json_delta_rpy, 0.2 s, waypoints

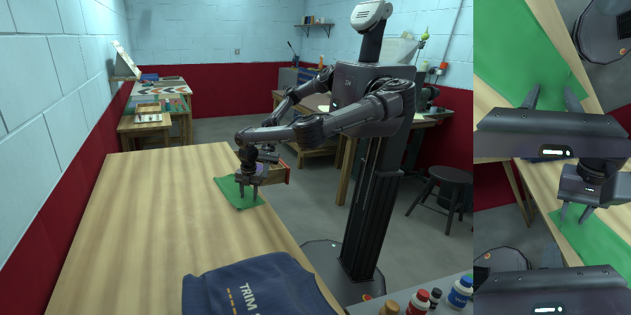R 417 -73 858, 24 71 -67, 97 -21 12, 0. L 511 21 815, -2 1 -100, -90 44 3, 48. Base. Camera 686 994 1463, -11 -90 -42, -99 12 0

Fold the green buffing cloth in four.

{"right": {"position": {"x": 0.1, "y": 0.3, "z": 0.1}}, "left": {"position": {"x": -0.2, "y": 0.8, "z": -2.8}, "rotation": {"roll": -0.1, "pitch": 0.5, "yaw": 0.0}, "grip": 0.51}, "base": {"forward": 0.0, "left": -0.2, "turn_left": 0.0}}
